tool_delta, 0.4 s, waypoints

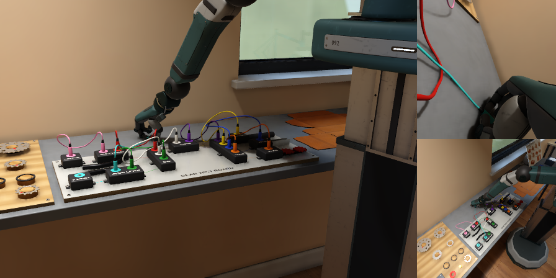R -185 429 1311, 5 97 25, -89 -7 45, 0, tips 18 36 104, 19 55 107, 6 43 72. Base. Camera 426, 1 31 95, 100 -2 0

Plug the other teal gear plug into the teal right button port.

R496501487500500500501t501514494i503486492m500500496 B500500500
